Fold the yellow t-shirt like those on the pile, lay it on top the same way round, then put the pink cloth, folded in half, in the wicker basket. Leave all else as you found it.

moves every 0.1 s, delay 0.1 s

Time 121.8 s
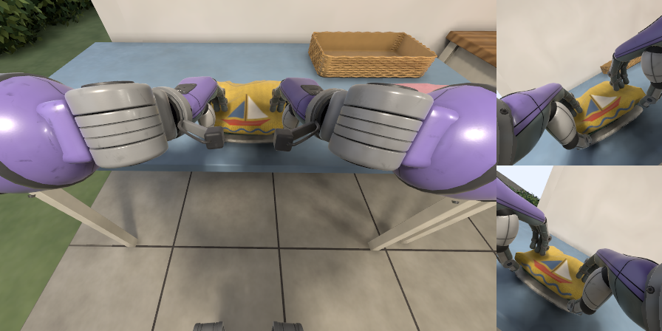C552 R516563328481590540490458590046t515517624i521577625m504577625r488577622e602546277 L485563328518590540491542410046t515484624i521423625m504423625r488423621e399541277 E500552

R500494497496500499500 L500494498497500501500
R500493498495500499500 L500492498495500500500
R500490499495500500500 L500490498494500500500
R500488499495500500500e498487505 L500488498495500501500
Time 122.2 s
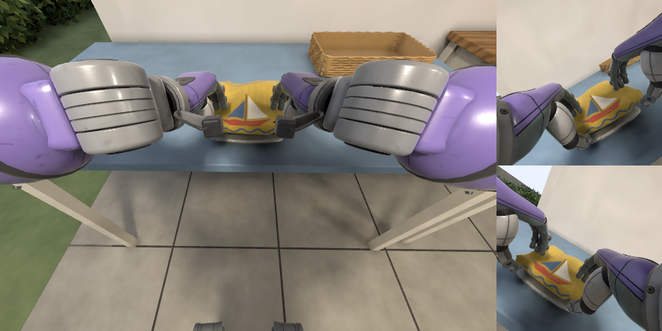C552 R516561327482592535490463592046t515517624i521577625m504577625r488577622e601544278 L485561326518592535491537408046t515484624i521423625m504423625r488423621e400539278 E500552

R500486499495500499500 L500487499495500501500
R500486499495500499500 L500487500495500501500
R500485501494500499500 L500485501494500500500
R500485501494500499500 L501485501494500500500e503485504
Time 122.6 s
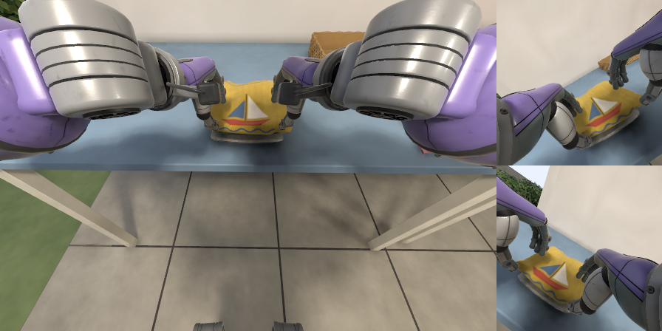C552 R516555326483595527490471595046t515517624i521577625m504577625r488577622e600538281 L485555326517595527490529405046t515484624i521423625m504423625r488423621e401533280 E500552

R500484502494500500500 L500484502494500500500
R500484502494500500500 L500483503495500501500
R500482503494500499500 L500481503494500501500
R500482503495500499500 L500482504494500501500
